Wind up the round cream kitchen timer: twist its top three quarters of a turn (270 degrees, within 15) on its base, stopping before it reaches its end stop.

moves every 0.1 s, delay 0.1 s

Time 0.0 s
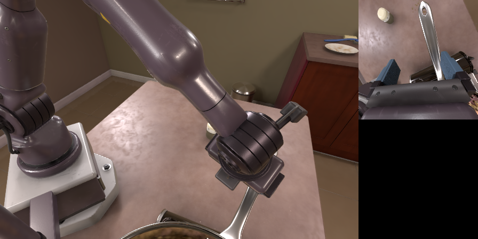C540 R530576306525585547574515435094e463492309

hold
R500496505498495498500
R501491513495488494500
R502489525490476489500
R502491537485464485500
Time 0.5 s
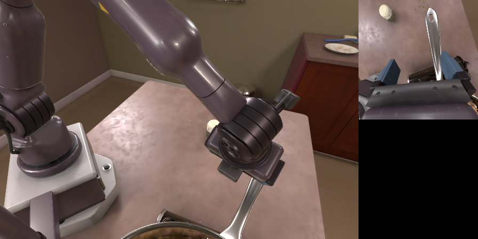C540 R531573312523586545587502450094e460490312

R503496545483457483500
R503503549482454483500
R503510551482453485500
R504517552483452486500
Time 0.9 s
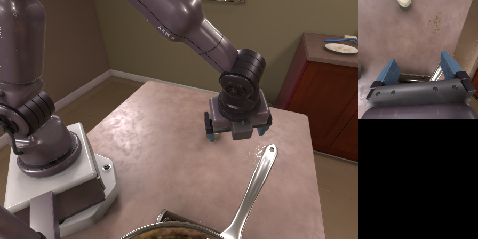C540 R531574333518592535595474519094e459489319

R504523552484452488500
R503526552484452490500
R503527551485451491500
R503529550486450492500
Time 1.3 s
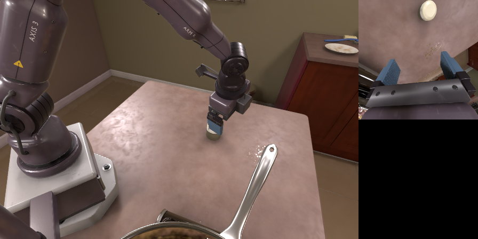C540 R533585356512596523549474583094e468495328

R503529547487450494500
R503529544488450496500
R502528539489450497500
R501527534490449498500
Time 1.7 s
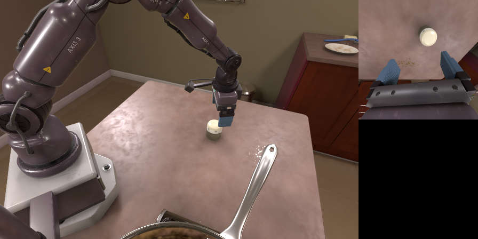C540 R533598376505599511475490596094e478506339

R501525527491449499500
R501524521492449500500
R501520514495457501500
R500514507497469501500e510516500
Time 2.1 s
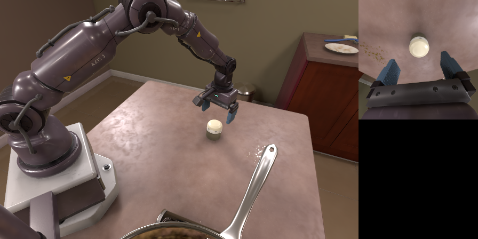C540 R534608385501600502416500554094e485518345

R501507501498482500500
hold
R500501500
hold
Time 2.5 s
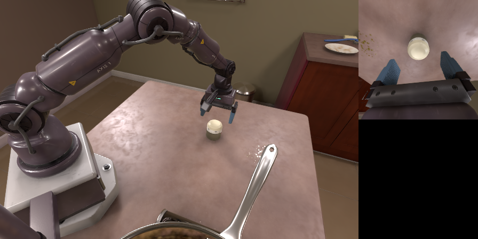C540 R534610386500600500408500540094e486520345

hold
R499505499500493500500
R498513497500481500490
R498518497500469501500
R499519498500459501500
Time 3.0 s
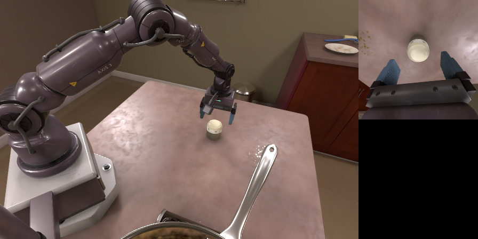C540 R533614385500600500402500522084e488523343

R500517499500454500500
R500515500500453499500
R500511500500458500500
R500507500500466500460
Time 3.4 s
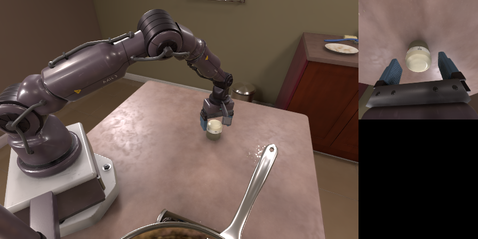C540 R533621385500600500411500455084e492528341

R500503500500478500460
R500501500500490500460
R500500500500498500460
R500500500500501500490
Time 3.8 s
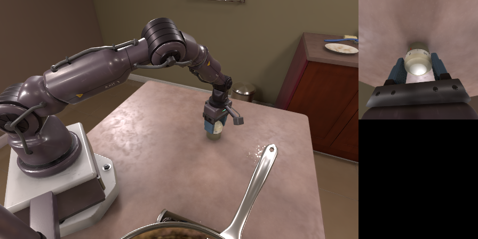C540 R533623385500600500426500432056e493530339

R500500500500501500490
R500500500500500500490
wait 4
R498509500
R497516499500501500500
R497518499500507500500
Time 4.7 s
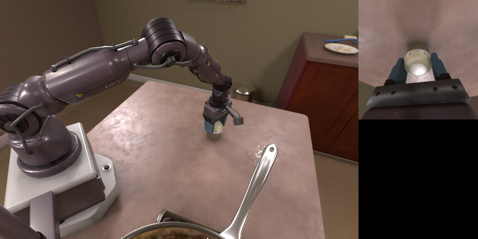C540 R533623385500600500425500433056e493530340

R497518499500515500500
R497518499500527500500
R497518499500539500500
R497518499501548500500
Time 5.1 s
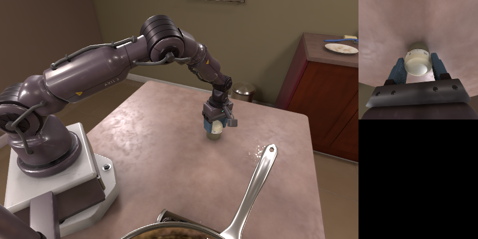C540 R533623385500600500406500467056e491528342

R497518499501553500500
R497518499500554500500
R497518499500555500500e498506512
R497518499500555500500
